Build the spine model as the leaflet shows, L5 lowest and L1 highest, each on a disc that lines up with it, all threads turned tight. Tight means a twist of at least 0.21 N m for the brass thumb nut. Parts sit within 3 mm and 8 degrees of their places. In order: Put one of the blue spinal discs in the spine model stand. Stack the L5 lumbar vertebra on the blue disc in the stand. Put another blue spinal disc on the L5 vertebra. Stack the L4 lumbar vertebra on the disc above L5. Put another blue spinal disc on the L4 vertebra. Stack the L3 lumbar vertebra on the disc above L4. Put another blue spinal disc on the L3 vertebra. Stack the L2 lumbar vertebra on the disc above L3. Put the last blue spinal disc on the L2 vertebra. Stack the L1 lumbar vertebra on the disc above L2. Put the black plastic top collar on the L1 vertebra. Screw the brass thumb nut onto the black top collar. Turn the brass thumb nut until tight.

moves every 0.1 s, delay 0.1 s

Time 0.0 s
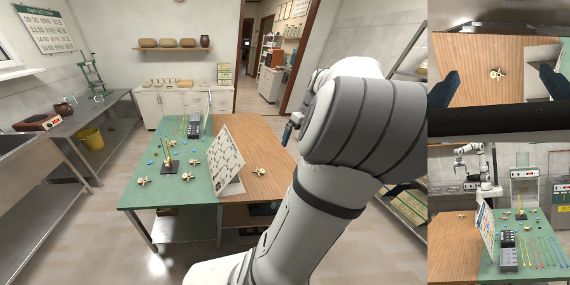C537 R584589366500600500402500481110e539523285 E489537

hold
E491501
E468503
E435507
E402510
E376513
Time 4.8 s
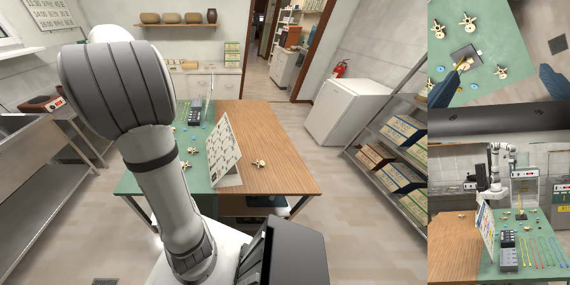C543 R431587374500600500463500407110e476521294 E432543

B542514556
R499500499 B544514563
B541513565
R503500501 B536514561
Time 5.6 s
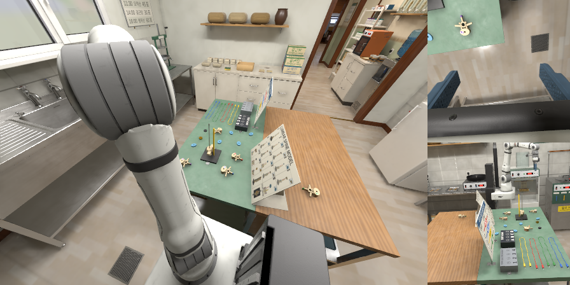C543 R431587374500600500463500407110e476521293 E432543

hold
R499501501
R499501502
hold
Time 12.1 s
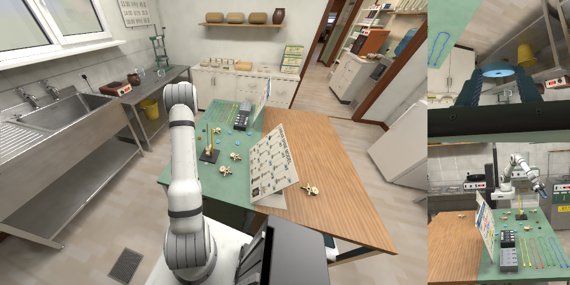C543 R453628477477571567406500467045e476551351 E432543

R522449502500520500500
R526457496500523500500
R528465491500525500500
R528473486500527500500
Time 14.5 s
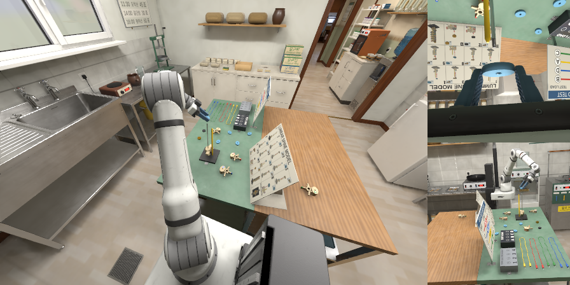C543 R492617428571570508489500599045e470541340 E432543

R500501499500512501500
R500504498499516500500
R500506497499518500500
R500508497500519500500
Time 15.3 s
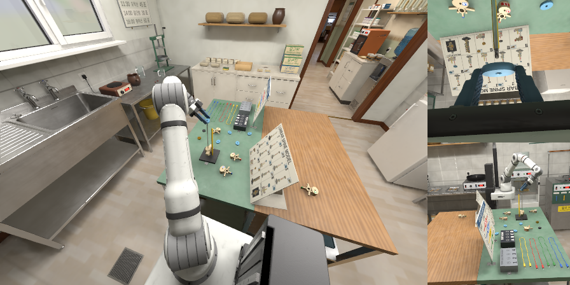C543 R492621427568571480527501596045e469553352 E432543

R501509500
R500512500
R500515500
R500527500
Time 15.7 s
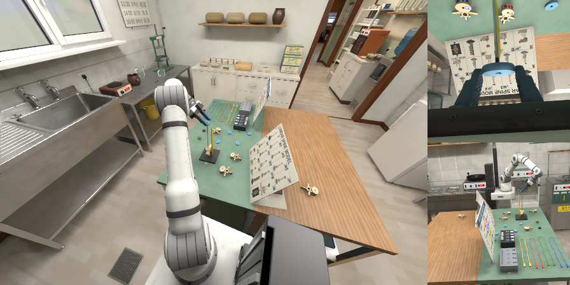C543 R492626427567571478531501595045e469555354 E432543

R500538500
R500547500
R500551500
R500553499
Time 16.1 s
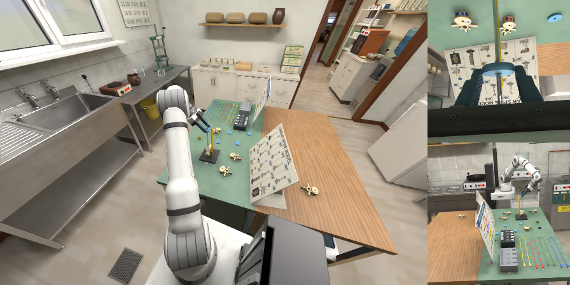C543 R492643427567571478530501595045e468562359 E432543

R500552500
R500552500
R500550500
R500540499
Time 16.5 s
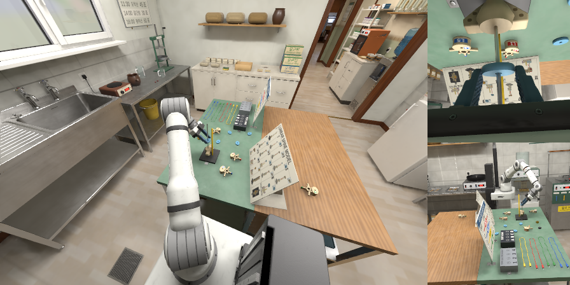C543 R492662427567571478531501595045e467570364 E432543

R500528499
R500515499
R500507500
R500502500
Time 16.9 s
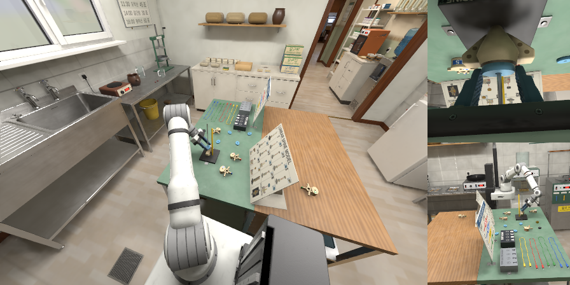C543 R492676427567571478530501595045e466578368 E432543

R500502500500500501500
hold
hold
R500500500500500500500
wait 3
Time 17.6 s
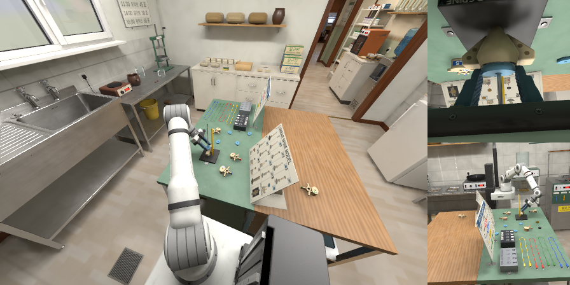C543 R492676427567571478530501595045e466577368 E432543

hold
hold
hold
hold
R500500500500500500517
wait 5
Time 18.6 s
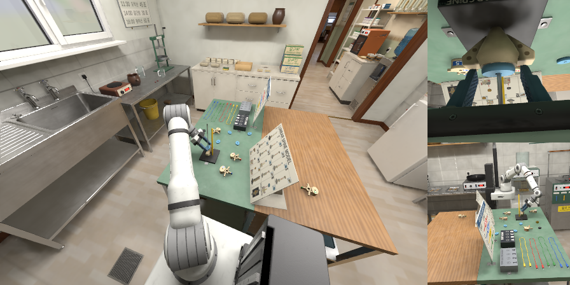C543 R492676427567571478530501595061e466577368 E432543

R498499501
R491496503
R483493504501500500500
R479491503501500501500
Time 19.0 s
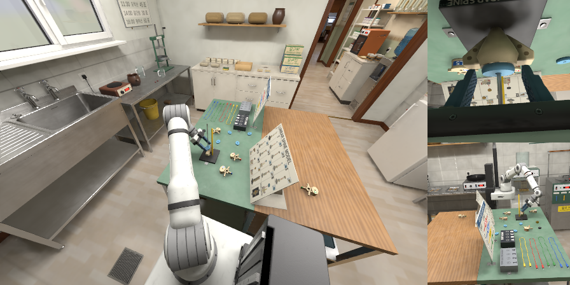C543 R490675427567571478530501595062e465578368 E432543

R480489498501501503507
R481488487502501506500
R482486474504501510500
R488487462505501515500
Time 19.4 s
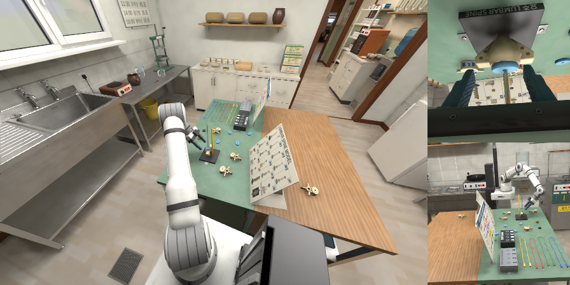C543 R481670424562575480531500595069e462569362 E432543

R497490456506502519500
R511497456506503521500
R523504460507503521500
R535511466507504519500
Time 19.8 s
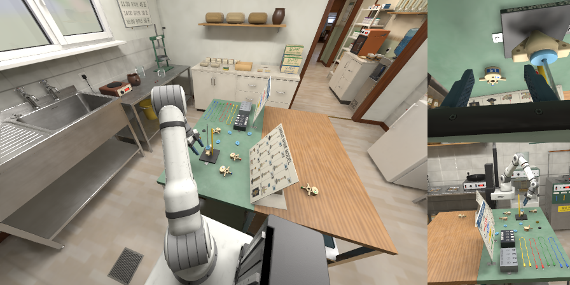C543 R482668407539591486534500594069e473548348 E432543

R541516472506505517500
R544520478506506516500
R545522482506506514500
R543522486505506512500
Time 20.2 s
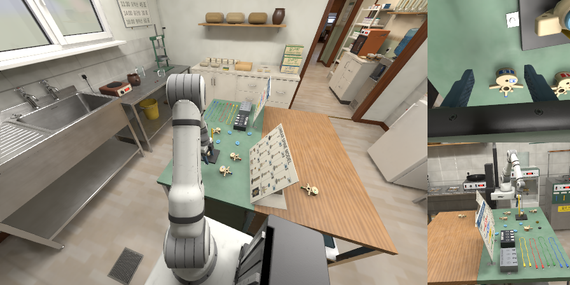C543 R499675396515599494541500591069e489543343 E432543

R537521490505505510500
R527518494504504507500
R518513496502503504500
R508507499501502502500
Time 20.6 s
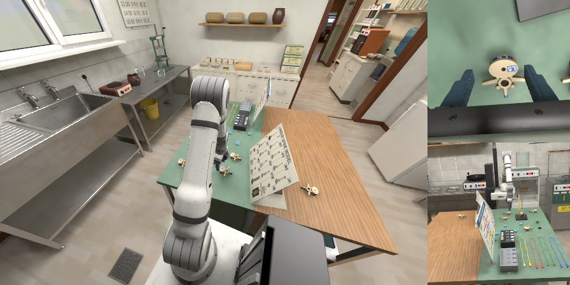C543 R512683392502600499547500588069e499546344 E432543

hold
R500500500
hold
R500502500
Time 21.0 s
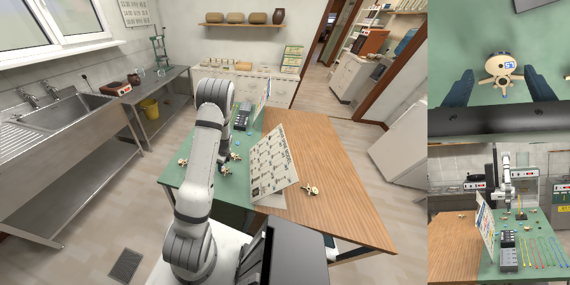C543 R514685392500600500548500588069e502547345 E432543

R500509501500499500500
R500517502500498500500
R500522502500497500500
R500522501
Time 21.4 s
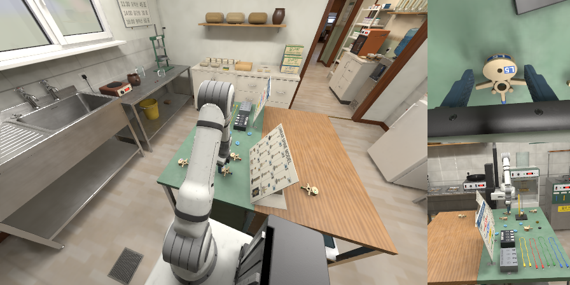C543 R514691392500600500546500589069e503551349 E432543

R500517500500499500500
R500511500
R500505500
hold
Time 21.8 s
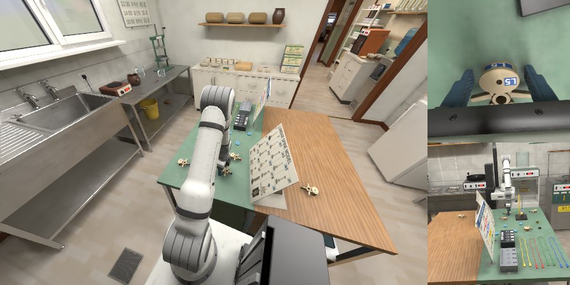C543 R514696392500600500545500589069e504554352 E432543

hold
R500500500500500500460
R500500500500500500460
R500500500500500500460
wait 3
R500499500500500500460
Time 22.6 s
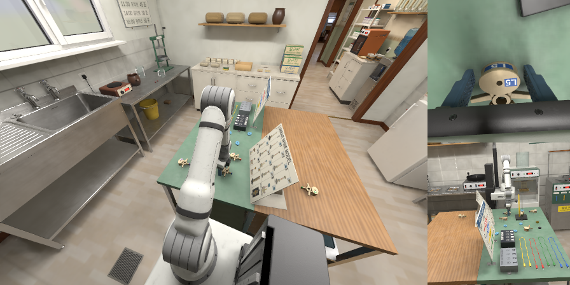C543 R514696392500600500545500589058e504555352 E432543

R500499500500500500460
R500500500500500500460
R500500500500500500490
R500498500500500500490
R500491500500500500490
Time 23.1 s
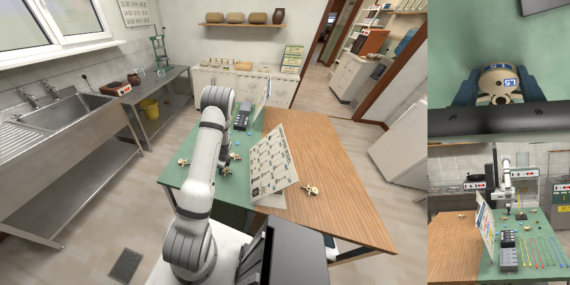C543 R514696392500600500545500589050e504555352 E432543

R503485497500498500500
R512482491500495500500
R521484485500492500500
R526496483500491500500
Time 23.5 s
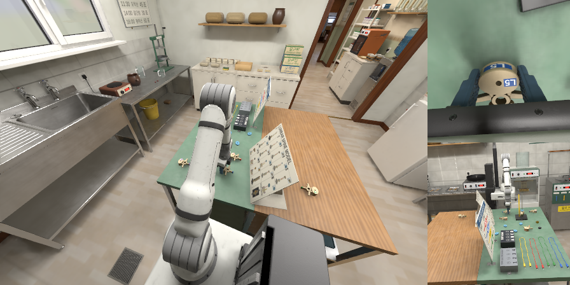C543 R517691391500600500542500591050e504551348 E432543

R524509484499491500500
R515516490499494499500
R506516496500497499500
R501511499
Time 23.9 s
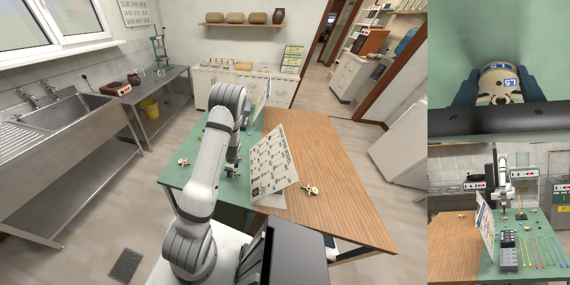C543 R526694384500600500530500595050e511552347 E432543

R500506499
R500502500
hold
hold
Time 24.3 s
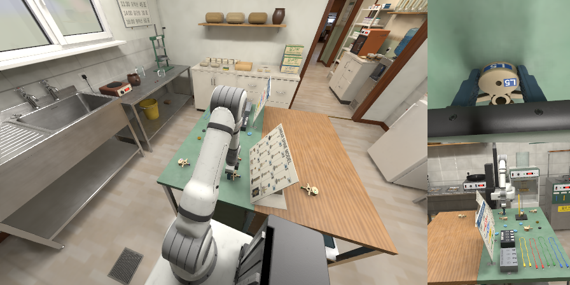C543 R526696384500600500530500595050e511554348 E432543

R500500500500500500515
hold
hold
hold
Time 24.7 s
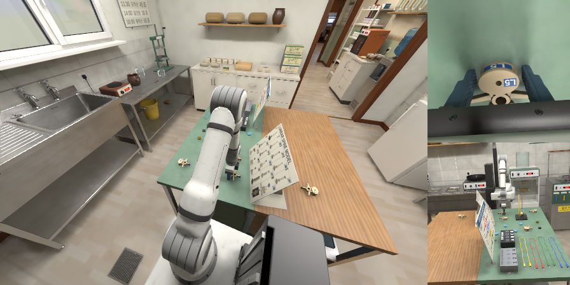C543 R526696384500600500530500595065e511554348 E432543

hold
R500493500
R500482500500500499500
R498472501498500494500
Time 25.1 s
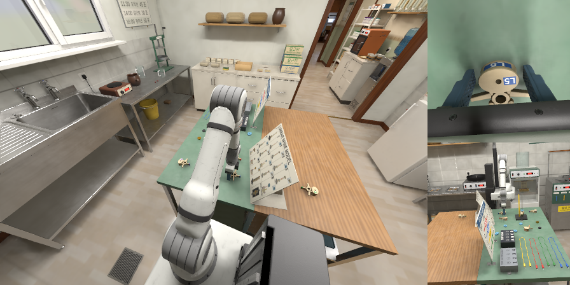C543 R526694384500600500530500595065e511553348 E432543

R495467503495501487503
R494472504493499480500
R494483503492496475500
R495493502492496474500
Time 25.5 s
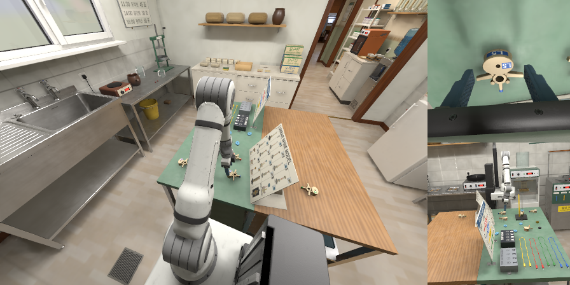C543 R524682385522597493529501596068e502546344 E432543

R496500502493499475500
R497504501495501479500
R499506499497503485500
R500505499498503492500
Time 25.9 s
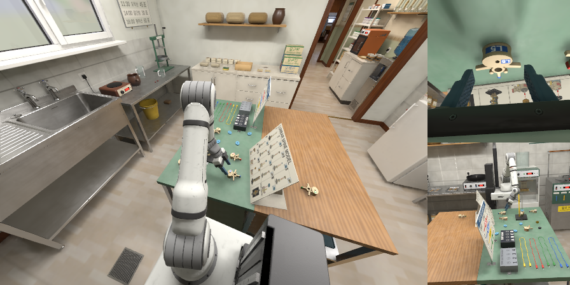C543 R523682386553584485528500596068e490550351 E432543

hold
hold
R501501499
R504508498
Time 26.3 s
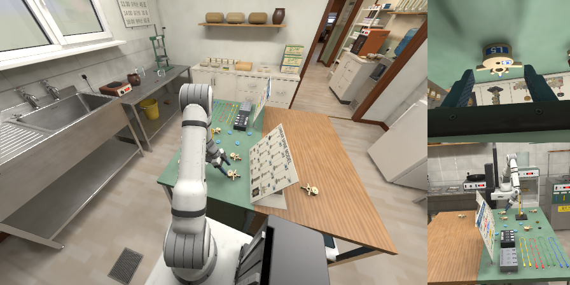C543 R523684386556581483530500595068e488553354 E432543

R507516497
R509521496
R509521497
R508517497
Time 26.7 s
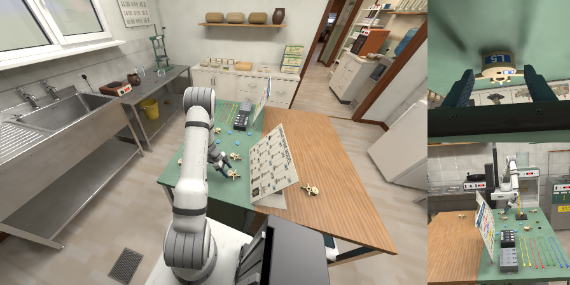C543 R526690384556581482530500595068e490557357 E432543

R505512498500500500460
R502506499500499500460
R501502500500500500460
R500500500500500500460
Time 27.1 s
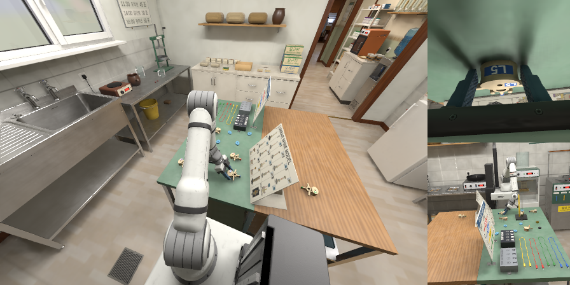C543 R528695384556581483529500596054e492561359 E432543

R500500500500500500460
R500500500500500500490
R500498500500500500490
R500491500500500500490
R499481501
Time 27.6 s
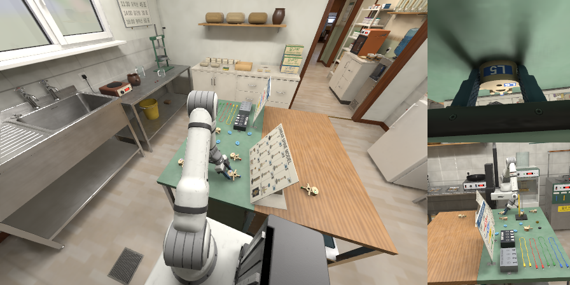C543 R528694384556581482530500596050e492561359 E432543

R496469505
R493460509
R490451513
R489446515
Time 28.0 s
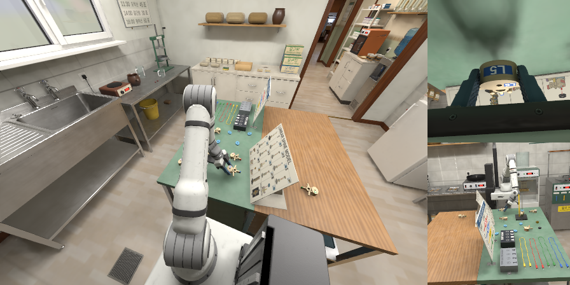C543 R526683386556581483529500596050e490553353 E432543

R490444516
R491444516
R492444517500500499500
R491444518
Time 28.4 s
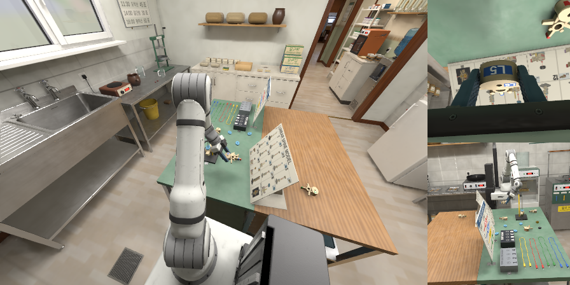C543 R522659392556581483530500596050e486542342 E432543

R487447521
R484450525
R478456530
R472462534
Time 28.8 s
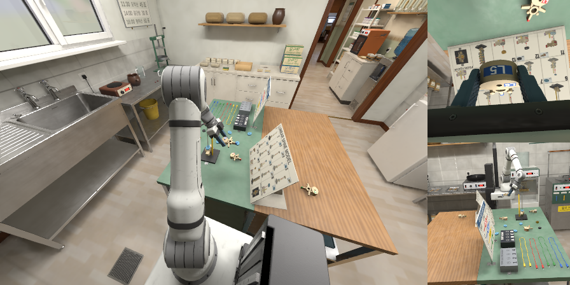C543 R515634403556581483529500596050e482537335 E432543

R467470537
R464477538
R466484535
R470489529
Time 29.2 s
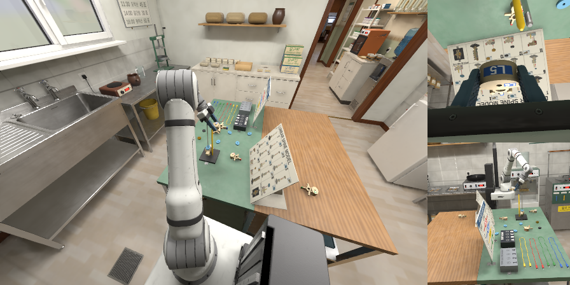C543 R503623416556581482529500596050e478541341 E432543

R478494522
R485498515
R493500507
R498500502
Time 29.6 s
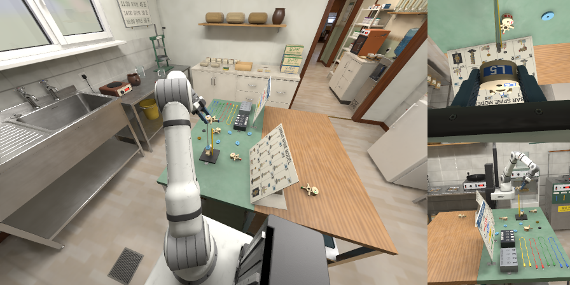C543 R493619426556581482529500596050e473548348 E432543

R500499500
hold
R500501500500501500500
R500506500
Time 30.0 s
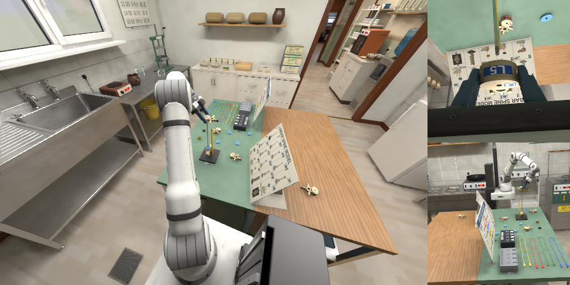C543 R492620427556581483529500596050e473549349 E432543

R500512500500501501500
R500513500
R500512500
R500514500
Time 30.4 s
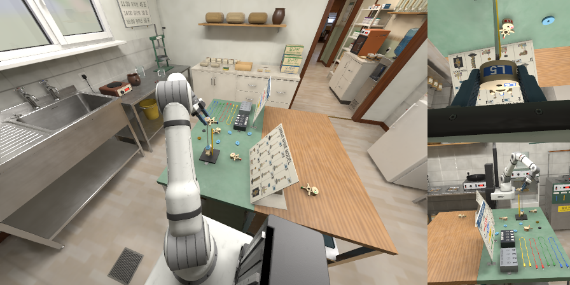C543 R492624427555581482531500595050e473550350 E432543

R500518500
R500524500
R500530500
R500539500
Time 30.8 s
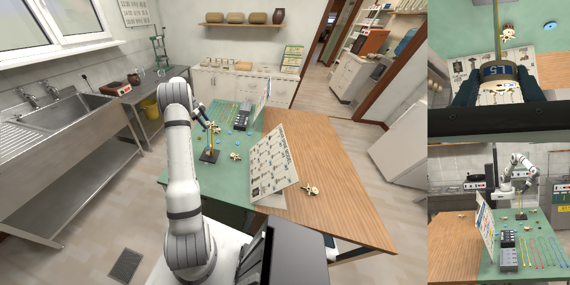C543 R492633427555581482531500595050e472553353 E432543

R500546500
R499549500
R499550499
R500550500
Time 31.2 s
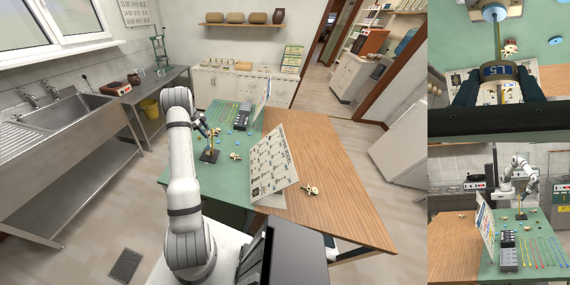C543 R492653427555581482531501595050e471561359 E432543

R500548500
R500538500
R500526499
R500515499
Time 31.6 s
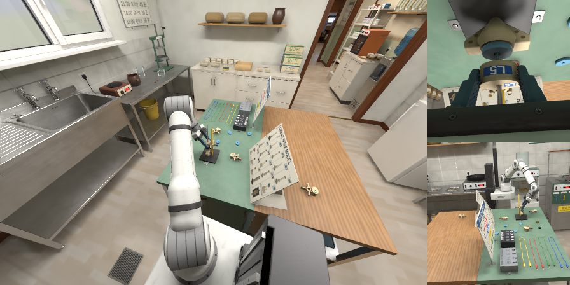C543 R492670427556581482531501595050e471568363 E432543

R500507500
hold
hold
R500500500
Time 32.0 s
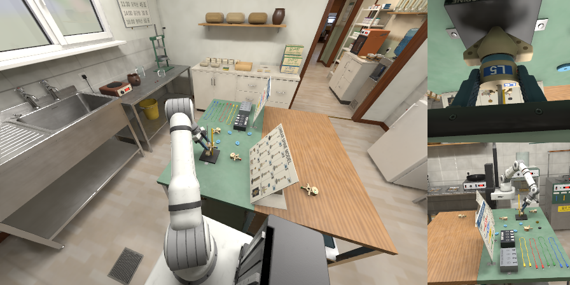C543 R492673427555581482531500595050e470570365 E432543

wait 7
R500500500500500500515
hold
hold
hold
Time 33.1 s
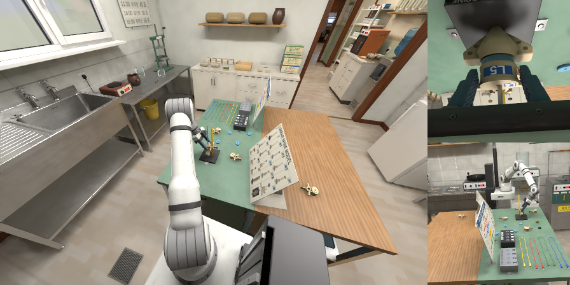C543 R492674427555581482531500595065e470570365 E432543

R498499501
R490496503
R482492506
R481489509501498500500
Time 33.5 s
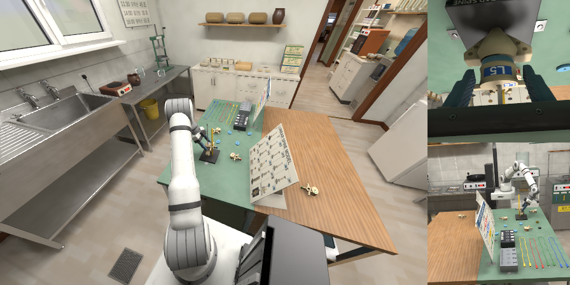C543 R490673427555581482531500595065e469570365 E432543

R484487512501495501500
R488483518501490502500
R492479524500484503500
R494476530500479504500
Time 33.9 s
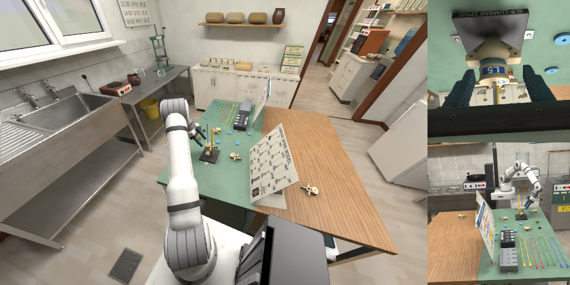C543 R483666434555582489520500598065e466569363 E432543

R496475534500476505500
R499476535500474505500
R501479534500474505500
R503482533500474504500
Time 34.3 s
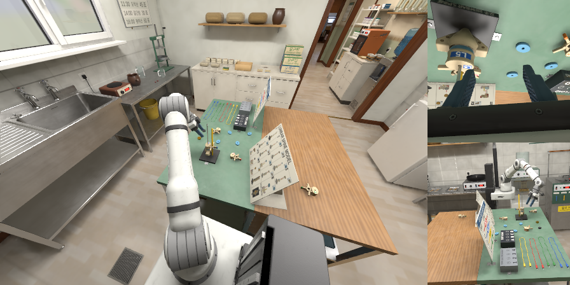C543 R481657447551586505489501599065e467566362 E432543

R505484532499473504500
R507487530499473504500
R509489528499473503500
R510492526498473502500
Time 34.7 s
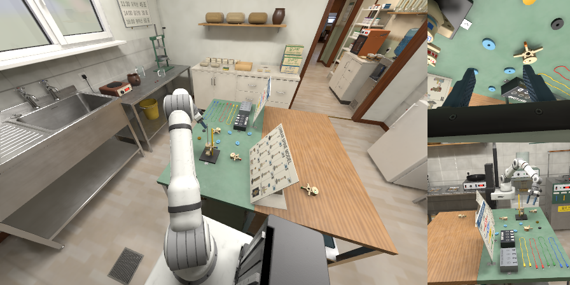C543 R483650460540589522452500588065e472565362 E432543

R512495524498472502500
R513498522499472502500
R514499520499472501500
R515502517499472500500
